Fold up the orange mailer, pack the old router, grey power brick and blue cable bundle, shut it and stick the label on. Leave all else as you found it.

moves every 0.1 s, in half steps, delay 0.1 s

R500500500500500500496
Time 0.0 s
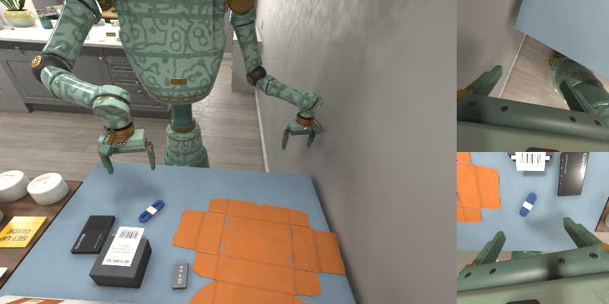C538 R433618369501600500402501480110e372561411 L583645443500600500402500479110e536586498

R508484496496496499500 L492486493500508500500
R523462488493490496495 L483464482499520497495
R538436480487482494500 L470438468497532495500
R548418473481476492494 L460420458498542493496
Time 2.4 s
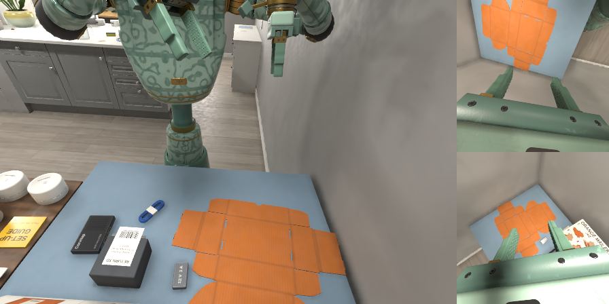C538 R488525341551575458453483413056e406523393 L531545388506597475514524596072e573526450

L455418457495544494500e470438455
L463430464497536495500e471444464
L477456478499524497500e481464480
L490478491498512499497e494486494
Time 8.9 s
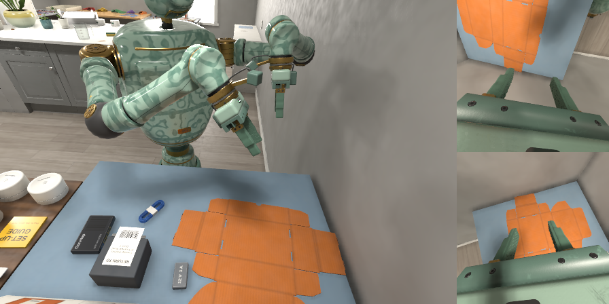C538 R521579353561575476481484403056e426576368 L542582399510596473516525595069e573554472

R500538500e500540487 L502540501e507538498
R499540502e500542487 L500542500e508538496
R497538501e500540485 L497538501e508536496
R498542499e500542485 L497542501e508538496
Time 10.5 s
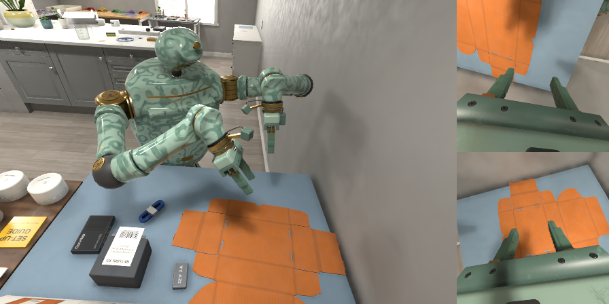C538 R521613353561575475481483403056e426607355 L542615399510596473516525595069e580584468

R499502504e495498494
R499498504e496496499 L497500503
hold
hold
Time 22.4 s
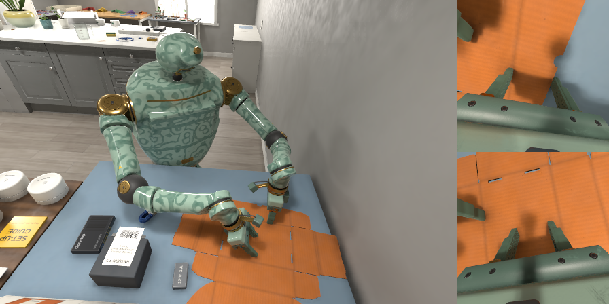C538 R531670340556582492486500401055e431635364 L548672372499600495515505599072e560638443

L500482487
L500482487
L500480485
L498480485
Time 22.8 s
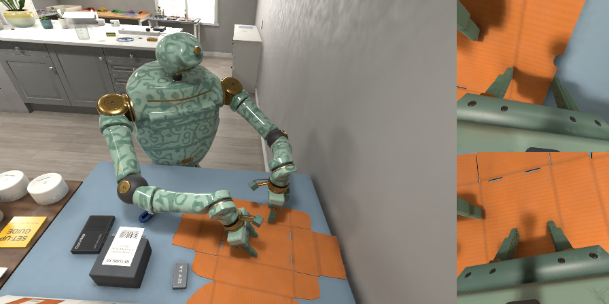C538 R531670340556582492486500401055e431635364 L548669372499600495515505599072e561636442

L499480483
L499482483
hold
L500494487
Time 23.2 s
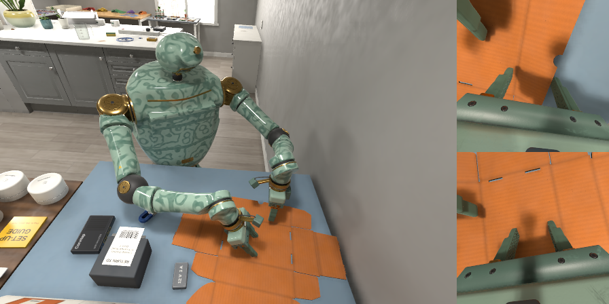C538 R531670340556582492486500401055e431635364 L548665371499600495515505599072e561633441

hold
hold
hold
L500490481497502501500
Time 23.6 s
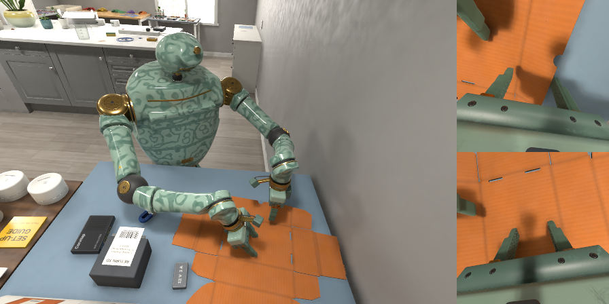C538 R531670340556582492486500401055e431635364 L548664371499600495515505599072e561632440

L498478472
L497468457
R503534505 L496466453
R501532503 L493468448
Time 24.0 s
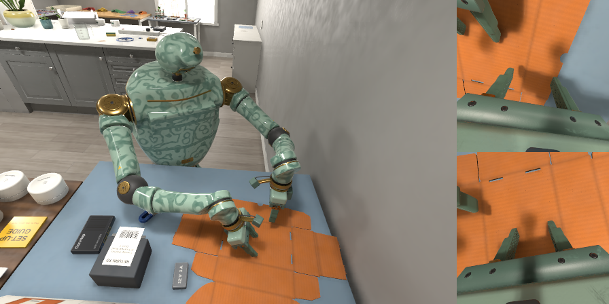C538 R531670340556582492486500401055e431635364 L547660366499600495516506599070e559629436

R502532501 L491476441
R502530501 L493490435
R503528499 L492502432
L492518437
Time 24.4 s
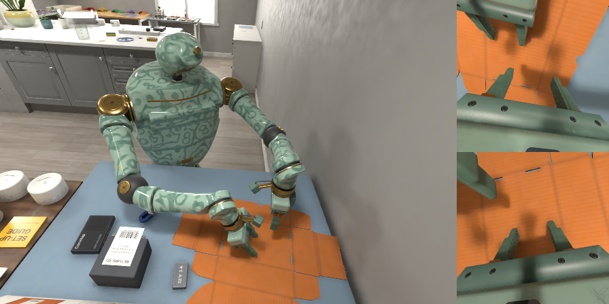C538 R531670340556583492486500401055e431635364 L545655354498600494516506598070e551622426

R503528499 L492524443
L495528455
L500522473500500500503
L511506505501500509500
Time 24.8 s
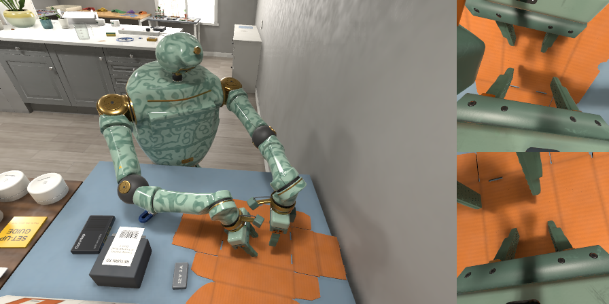C538 R531670340555583492486500401055e432634364 L543659343498600494516506598070e538616417

L524490539506500523506
L536476568510502535500
L542466582514502542504
L542466582514502542500
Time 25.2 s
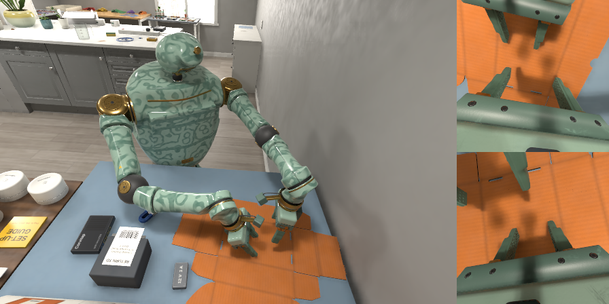C538 R531670340555583492486500401055e432634364 L546657350485599498516505599079e544618420

L534474571513502538500e562486542
L516496551510502528500
L498522533507500519496
L482548511
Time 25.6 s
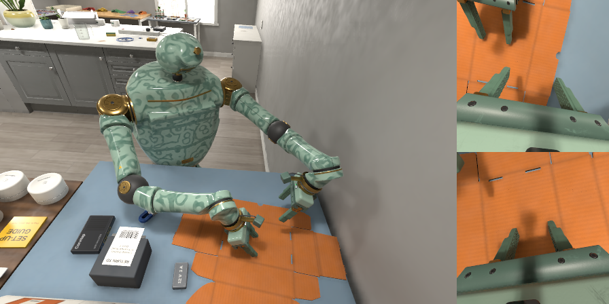C538 R531670340555583492486500401055e432635364 L552652364460592506517501599083e556617429

L473560494503500503493
L472554481
L479538479500500500460
L490520484500500500460
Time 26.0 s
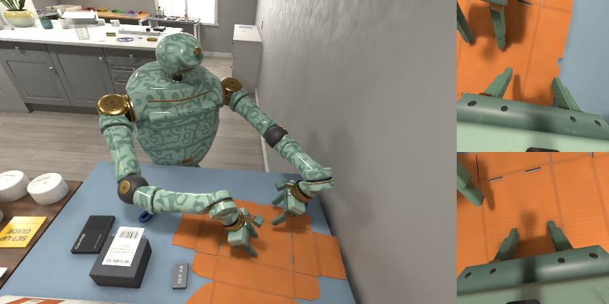C538 R531670340555583492486500401055e432635364 L547662364457590508517500599074e554624429

L498510493500500500460
L501504496500500500466
hold
L503502499
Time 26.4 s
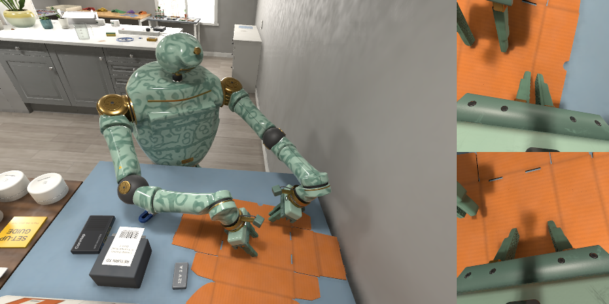C538 R531670340555583492486500401055e432635364 L546664363457590507517500599000e552625428

hold
hold
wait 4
L507504513496500486522
L510504528489498467540
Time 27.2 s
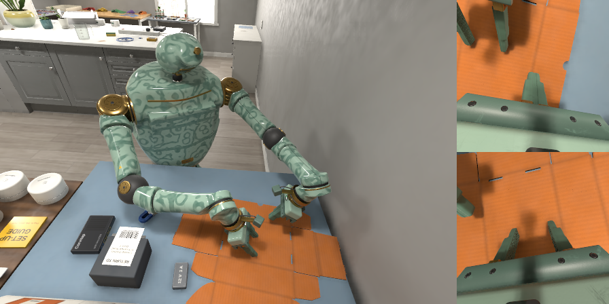C538 R531670340555583492486500401055e432635364 L546664363458590507517500599000e552625428

L513506546484498451540
L513510552483498447536
L508526540486500458500
L506542521493500475500
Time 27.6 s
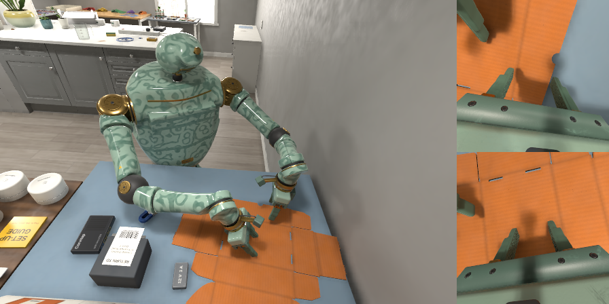C538 R531670340555583492486500401055e432635364 L548665373491599496516506599070e562633441

L503542503497500489500
L504528495
R502530501 L502514488
R503534503 L498506485
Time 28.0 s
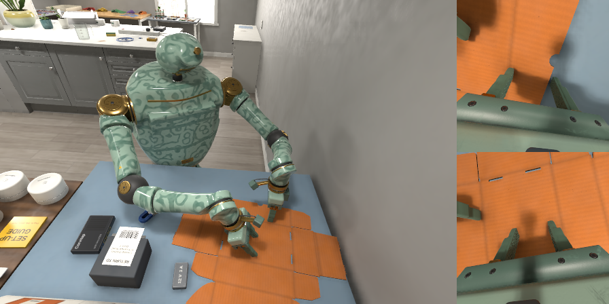C538 R531670340555583492486500401055e432635364 L548672374499600493517507598070e562638445

R503534505 L498502485
R504534508 L500502485
L502496488500500500500
L502492488
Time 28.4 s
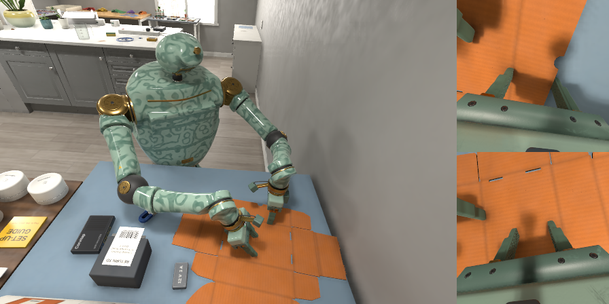C538 R531670340556583492486500401055e431635364 L548672372499600494517506598072e560638443

L502486488
L502484488e496496492
L500482485
L500478481
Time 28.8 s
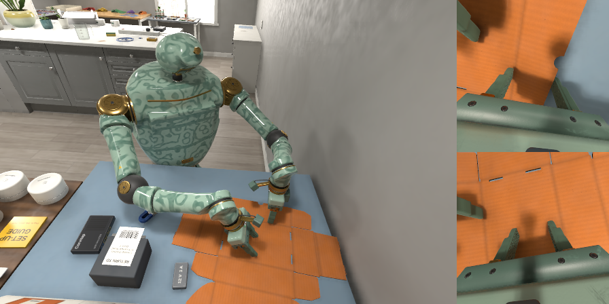C538 R531670340556583492486500401055e431635364 L548669371499600495517505598072e560636442

R504532508 L499464470
R503532505 L496454459
R503530503 L492454443
R502528501 L490464432
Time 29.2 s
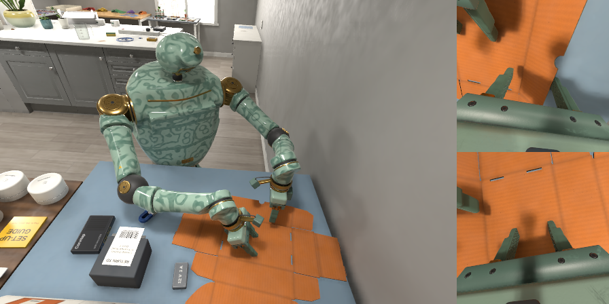C538 R531670340556583492486500401055e431635364 L547661366499600495517505598071e559631437

R503526499 L488478423
L489490421
R501526496 L488506423
L488520429
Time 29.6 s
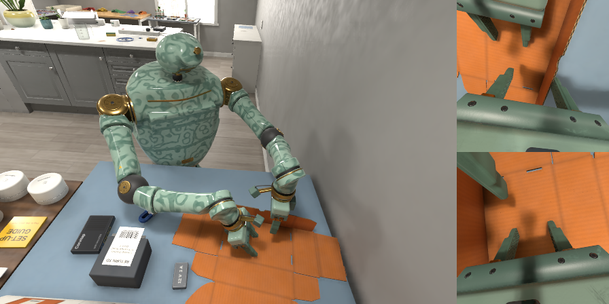C538 R531670340555583492486500401055e432635364 L545657352499600495517505598070e549623425

L492528445
L495528463497500501500
L500518492500500513500
L505512516506500527500
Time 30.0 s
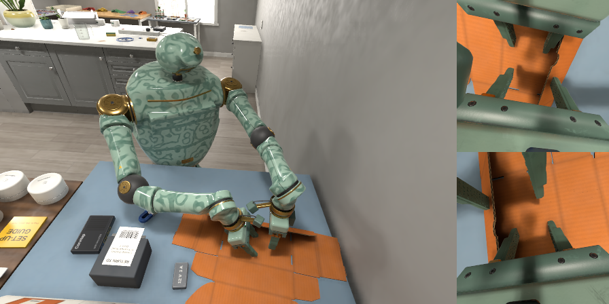C538 R531670340555583492486500401055e432635364 L543661343498600495517505598070e538617417

L511512539513500540500
L512508550515500546490
L513508559513500546500
L512510562511500539476
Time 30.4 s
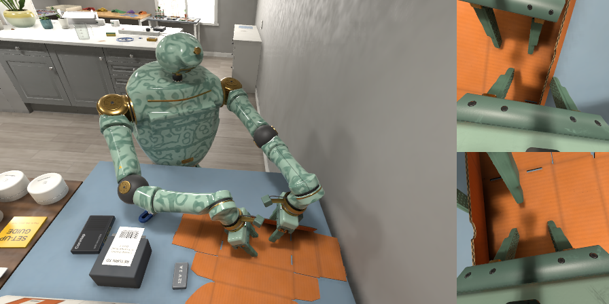C538 R531670340555583492486500401055e432635364 L545662351470595503516502599060e541616418

L509510553507502523500
L506510542503502509460
L503508524501500503460
L503506509501500503486
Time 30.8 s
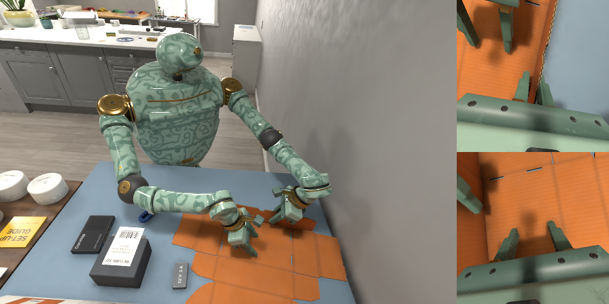C538 R531670340555583492486500401055e432635364 L546664362457590507517500599004e549625425

hold
hold
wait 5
R494508494 L503504499500500500500
R484488491501502504497 L503502497
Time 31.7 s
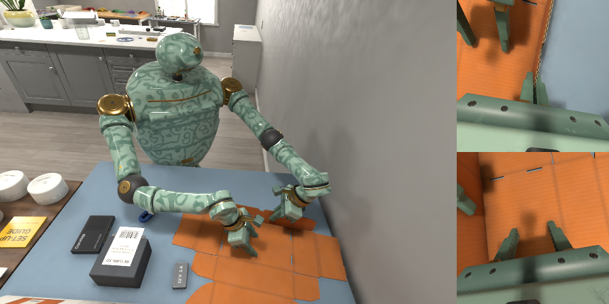C538 R531670340555583493486500401055e432635364 L546664362457590507517500599003e550626427

R466466494503502505500
R453446504505502504488
R441456522508504507500
R433470534512508510492 L499500504
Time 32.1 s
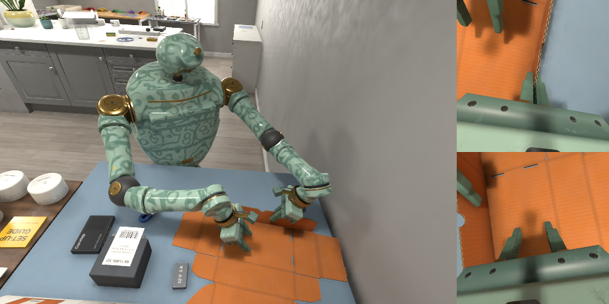C538 R523663340553585494484502401044e427633360 L546664362457590507517501599003e550626427

R431478541513508512500 L492500512500492500500
R430478545515508513492 L480500523500484500500e534528540
R429476547515508511500 L468500536500478500500
R427478547515508511491 L459500546502474501500
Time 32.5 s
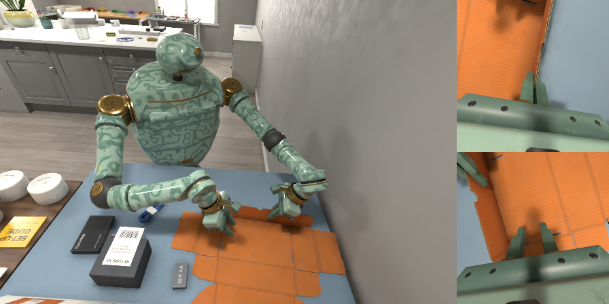C538 R509658349546589499478510403028e416630356 L544664365457590503509501600003e554629431

R428480545515508513500 L456500549502472501500
R430478545517508514492 L457502550502472501500
R428478545517508512500 L457502552502470501500
R427478547515508511496 L455500551502470501500
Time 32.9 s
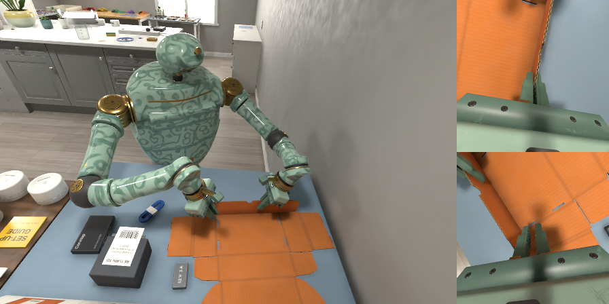C538 R494654358539592506471518406011e405626353 L535664374457590494488501599003e561637444

R429480547515508513500 L454500553502474501500
R431480548515510513495 L456500553502478501500e512524548
R435486553515518513500 L458500556502480501500
R439492561513524512500 L458500556502482501500
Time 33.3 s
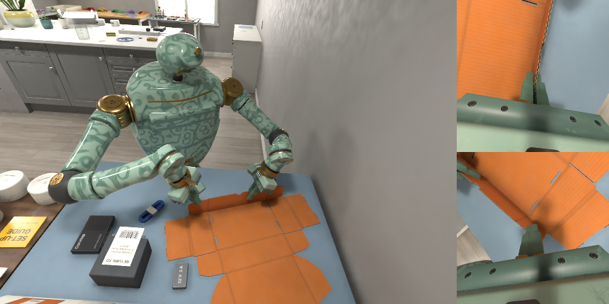C538 R480650367533594512463524411000e394620352 L526664385459590486469501595003e565643456

R444498566510532514500 L458500556502484501500
R450502568510536514500 L460500557502486501500
R460506561509532511500 L464500548502488501500e503510530
R469508547508526509500 L472502537502492501500
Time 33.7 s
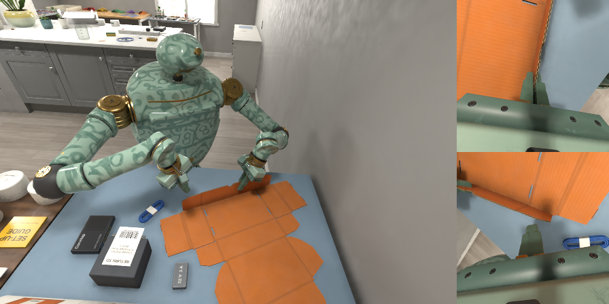C538 R469650380527595512441527424000e388614351 L517664397461590481458501591003e567645465

R482526526505514506500 L483508520
R493546510e498536508 L493514508
R500554500 L497514503501500503500
R502550494
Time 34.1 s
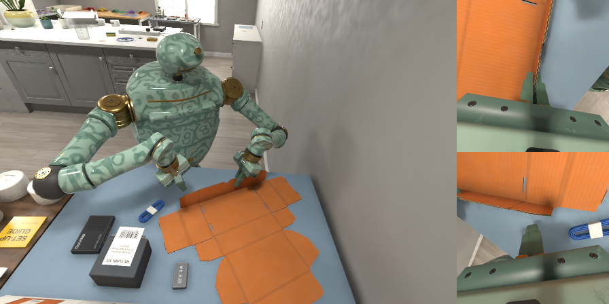C538 R466657385525596512434526430000e386616352 L515664400462590479455502589003e567646468

R511532478498494499500
R519518464497488497500
R529512454497478491500
R535516454495470488500
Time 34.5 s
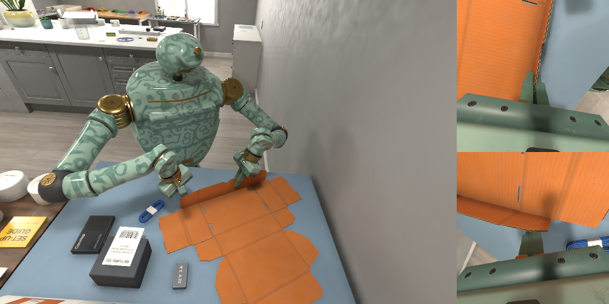C538 R469663380526596513439527426000e386622353 L515664400462590479455502589003e567646468

R541522462494468486500
R544520472492468485500
R549512484492466485500
R556504494493464483500
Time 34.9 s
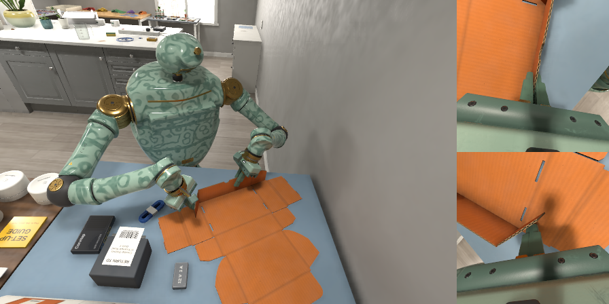C538 R477667372532593516461528412000e388628355 L515664400462590479455502589003e567646468

R558500509495460484500
R556500523498458485500e547530510
R550500543499454483500
R540498554501454482500
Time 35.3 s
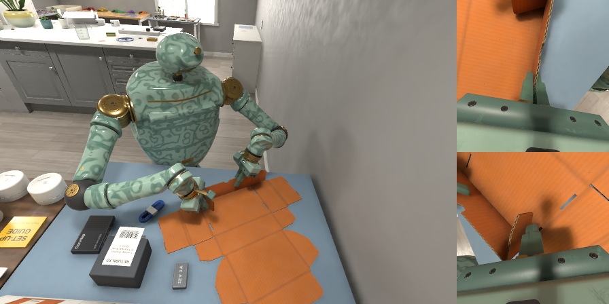C538 R489667375537590524491529405000e397633356 L515664400462590479455502589003e567646468

R525498549501462484500
R512500535500472487500
R504500520500484494500
R502498507501496498500
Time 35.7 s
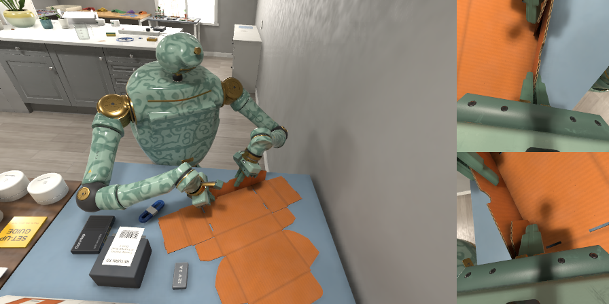C538 R493667384539586533519528406000e402638358 L515664400462590479455502589003e567646468

R499488491501510503500
R496474478500518506500
R494456473500522508500
R491444474500520508500
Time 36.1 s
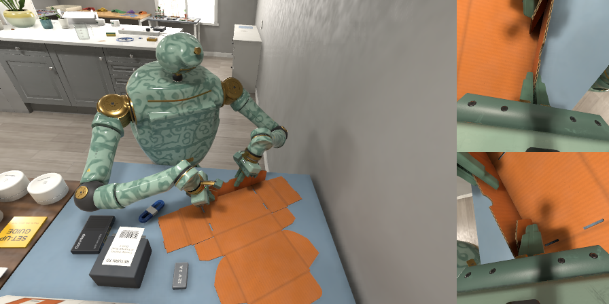C538 R493663382539587531511529405000e402636357 L515664400462590479455502590003e567646468

R491432476500520508500
R489432474500520508510
R492452464500526513509
R496476453502534515510
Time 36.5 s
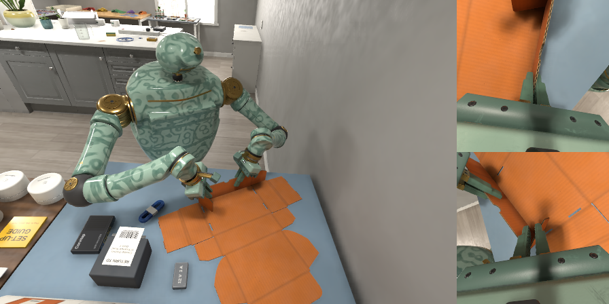C538 R490650376538589525495529404009e402624353 L515664400462590479455502590003e567646468

R499496443500542519500
R499508437500546521512
R500514433499550523500e516476495
R498514432499550523513
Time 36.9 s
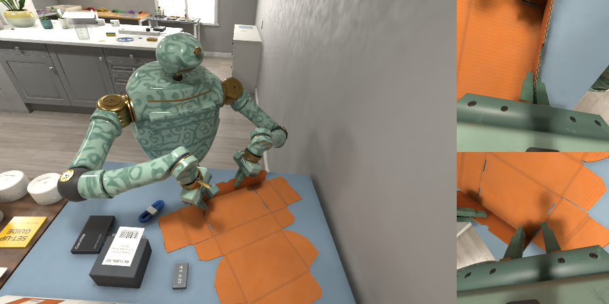C538 R490650364531594515462526411032e403616351 L515664400462590479455502590003e567646468

R498512432499550523500
R497512434499550523512
R497514436499550523500
R497518436499548523509
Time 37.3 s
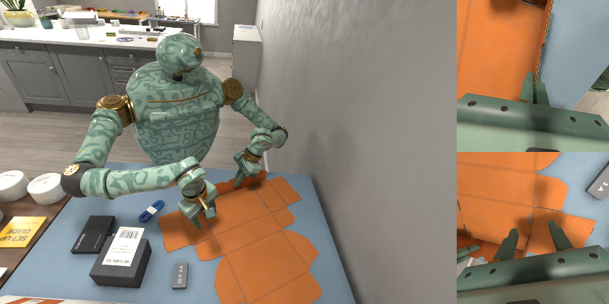C538 R489653350518598506429517432057e407610350 L515664400462590479455502590003e568646468

R498538445500544521500
R497562455499536516500
R498580474499520510500
R499582491
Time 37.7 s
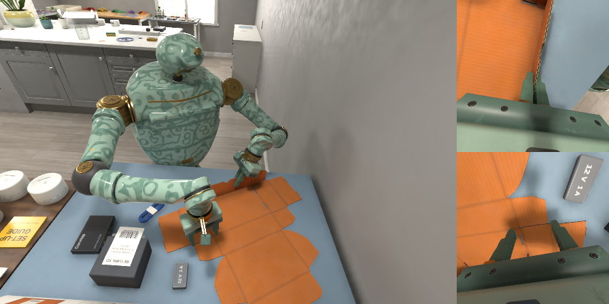C538 R489662339505600503411506456066e414609351 L515664400462590479455502590003e567646468

R502560501498500499500
R500534500
hold
R499506502
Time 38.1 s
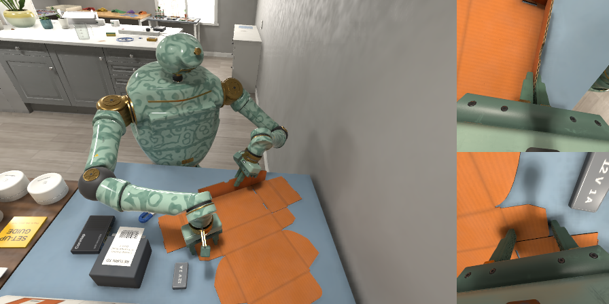C538 R489672338505600502410505457066e415616352 L515664400462590479455502590003e568646468

hold
hold
R508504502
R514502502
R516502503
